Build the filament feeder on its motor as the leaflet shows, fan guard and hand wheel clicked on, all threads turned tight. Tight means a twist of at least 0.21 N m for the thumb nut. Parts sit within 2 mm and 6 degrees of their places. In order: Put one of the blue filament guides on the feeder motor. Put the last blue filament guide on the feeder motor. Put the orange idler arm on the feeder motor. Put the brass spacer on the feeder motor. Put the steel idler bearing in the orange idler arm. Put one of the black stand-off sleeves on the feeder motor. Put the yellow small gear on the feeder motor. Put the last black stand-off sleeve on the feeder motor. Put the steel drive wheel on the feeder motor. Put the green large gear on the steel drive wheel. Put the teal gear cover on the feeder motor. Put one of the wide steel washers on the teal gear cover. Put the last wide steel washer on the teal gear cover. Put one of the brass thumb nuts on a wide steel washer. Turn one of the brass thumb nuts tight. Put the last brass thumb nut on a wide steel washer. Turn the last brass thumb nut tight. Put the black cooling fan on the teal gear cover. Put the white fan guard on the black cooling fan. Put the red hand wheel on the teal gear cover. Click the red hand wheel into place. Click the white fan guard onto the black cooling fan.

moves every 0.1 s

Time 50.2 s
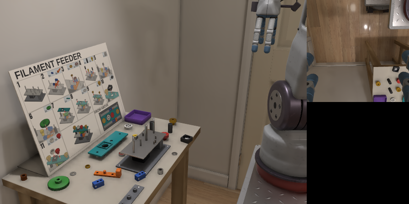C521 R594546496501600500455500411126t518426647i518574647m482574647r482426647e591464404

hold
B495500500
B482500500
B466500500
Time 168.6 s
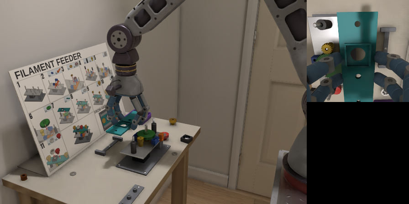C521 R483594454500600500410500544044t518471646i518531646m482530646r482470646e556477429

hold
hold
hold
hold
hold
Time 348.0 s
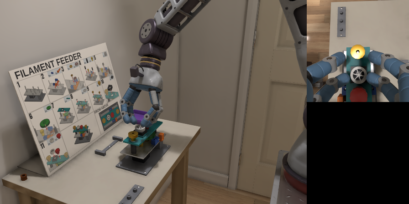C521 R491587441480589458410500545037t518473647i518526647m482524646r482475646e568472433

R503500505514500493500t500499500i500503500m500505500r500496500
R503501506515500493500m500499500r500501500
R503501506516500493500t500501500i500500501
R502501506516500492500i500499500r500502500
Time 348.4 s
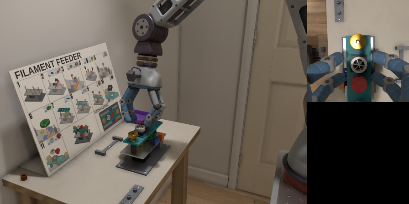C521 R493588444489597478411500545041t518472647i518528647m482529646r482472647e569471428

R503502505516500492500t500501500m500498500
R503502506515500492500m500499500r500501500
R502502505512500494500
R501501503507500497500
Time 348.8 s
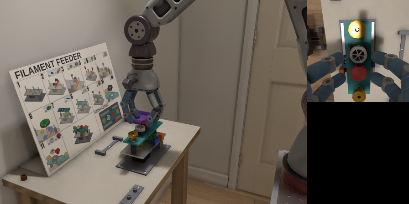C521 R494589447499600498411501545039t518473647i518528647m482527646r482473647e567471425

hold
R500500500
hold
hold
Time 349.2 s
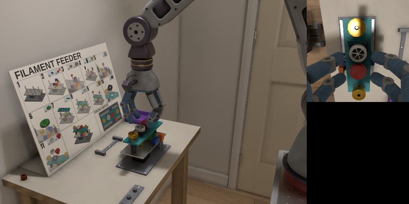C521 R494589447500600500411500545039t518473647i518528647m482527646r482473647e567471424

R500505500
R500510500
R500512500
R500510501
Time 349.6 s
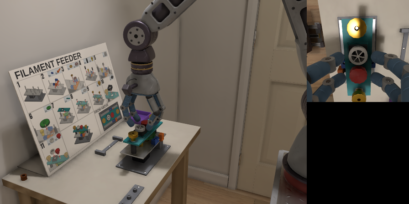C521 R494592447500600500411500545039t518473647i518528647m482527646r482473647e565472425

R500507501
hold
hold
hold
Rt500504500i500496500m500497500r500503500
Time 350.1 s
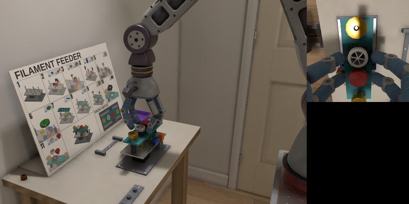C521 R494593448500600500411500545039t518473647i518527647m482527646r482473647e564472425

Rt500505500i500495500m500496500r500505500
Rt500505500i500495500m500496500r500505500
Rt500505500i500495500m500496500r500505500
Rt500505500i500495500m500496500r500505500
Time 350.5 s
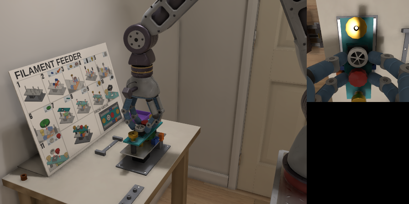C521 R494593448500600500411500545027t518479647i518522647m482522646r482478647e564472425

Rt500505500i500495500m500496500r500502500
Rt500499500i500500499m500496500r500499500
Rt500503498i500495498m500496499r500505498
Rt500504498i500494498r500507498
hold
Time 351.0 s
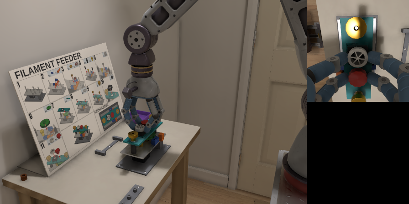C521 R494593448500600500411500545026t518480646i518521646m482521647r482478647e564472425

hold
Rm500496499
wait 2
R499498500
R499497500
hold
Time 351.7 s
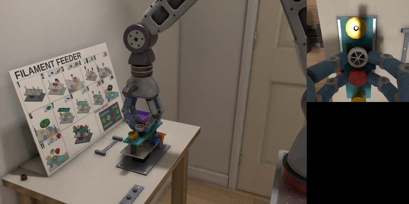C521 R494593447500600500411500545025t518480646i518521647m482521647r482478647e564472425

R500498500
hold
hold
R500501500
